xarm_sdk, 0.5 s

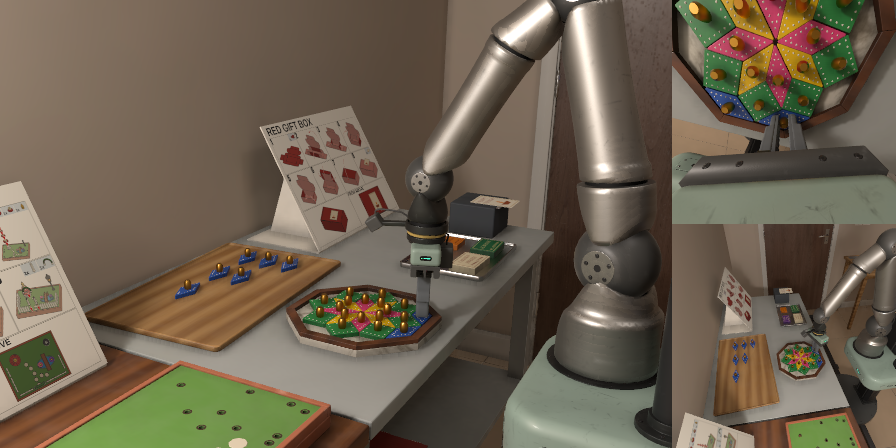R 341 -26 34, 1 0 -100, 38 -92 0, 12. Camera -93 1085 526, 46 -84 -28, -88 -48 1
arm.set_servo_cartesian([341.5, -26.2, 33.8, 179.9, -0.3, 22.5])
arm.set_gripper_position(91)

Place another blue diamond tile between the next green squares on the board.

arm.set_servo_cartesian([341.6, -26.3, 32.8, 179.9, -0.3, 22.6])
arm.set_gripper_position(199)
